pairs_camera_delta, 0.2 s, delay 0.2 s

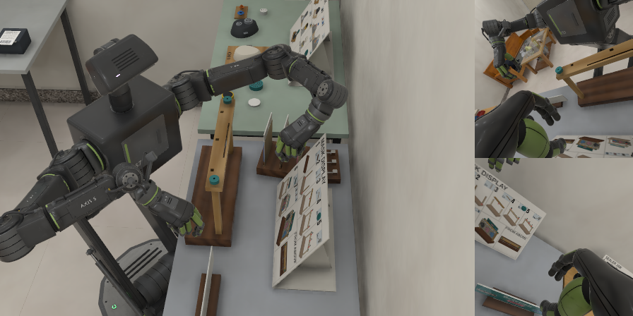R -135 184 1479, 12 72 69, 96 8 -25, 40, tips 15 19 124, 23 75 125, 6 74 125, -10 40 66, -22 40 59. L 157 -12 1635, 4 71 70, 93 -29 24, 28, tips 15 -25 125, 24 -69 125, 6 -68 125, -10 -40 66, -21 -39 60. Base. Camera 1508, -4 -71 -71

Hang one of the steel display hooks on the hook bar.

R: position x=+0 y=+1 z=+0 rotation rx=+0.1 ry=+0.0 rz=+0.0 thumb thumb_x=+0 thumb_y=+0 thumb_z=+0 index index_x=+0 index_y=+1 index_z=+0 middle middle_x=+0 middle_y=+1 middle_z=+0 ring ring_x=+0 ring_y=+0 ring_z=+0 little little_x=+1 little_y=+0 little_z=-1 | L: position x=+7 y=-2 z=+16 rotation rx=-0.8 ry=+0.0 rz=-2.8 grip=-1 thumb thumb_x=+0 thumb_y=+0 thumb_z=+0 index index_x=+0 index_y=+0 index_z=+0 middle middle_x=+0 middle_y=+0 middle_z=+0 ring ring_x=+0 ring_y=+0 ring_z=+0 little little_x=+0 little_y=+0 little_z=+0 | base forward=+0 left=+0 turn_left=+0.0
